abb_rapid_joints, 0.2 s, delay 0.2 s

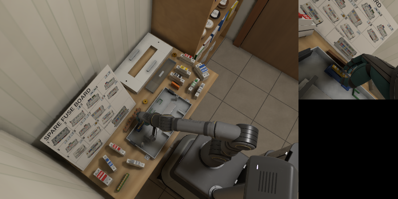R joints -19 -11 0 127 -28 29 43, 439 105 46, 6 2 -100, 100 -5 6, 21, tips 13 22 105, 20 56 106, 5 56 105. Torso joints 366. Base. Camera 221 409 1290, 19 -31 -93, -81 -58 3
MoveAbsJ [-19.4,-11.0,0.1,126.5,-28.3,29.2,43.3], vmax, fine, tool0;
g_MoveTo 21.4;
Set_thumb [12.6,21.9,104.5];
Set_index [20.5,55.9,105.7];
Set_middle [5.4,56.0,105.1];
Set_torso [365.6];
Set_base [0.0,0.0,0.0];

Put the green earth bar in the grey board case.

MoveAbsJ [-22.3,-14.2,0.6,116.4,-22.3,42.6,37.4], vmax, fine, tool0;
g_MoveTo 21.6;
Set_thumb [12.8,21.2,104.3];
Set_index [20.4,56.0,105.7];
Set_middle [5.4,55.6,105.7];
Set_base [0.1,0.1,0.0];
